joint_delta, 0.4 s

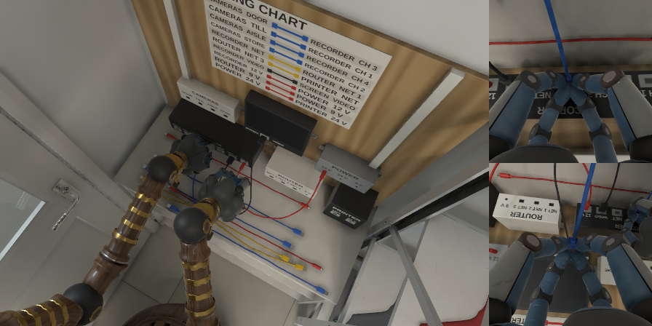R joints -26 13 -6 114 -21 -89 -25, 700 15 242, 69 -2 -73, 46 78 42, 10, tips 0 -17 178, 20 6 178, 1 13 176, -11 -1 176. L joints -16 12 15 94 -2 -63 -48, 809 205 92, 68 -2 -74, -49 74 -47, 4, tips 0 17 177, 19 -4 178, 4 -6 171, -6 4 171. Torso joints 530. Base. Camera 409 -166 1264, 33 17 -93, 48 -88 0

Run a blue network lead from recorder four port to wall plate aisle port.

R501502501497501501500490t500504498i493496497m499500500r500500500 L502511500479498514498496t500479487i467504478m496517488r517497488 B500500500
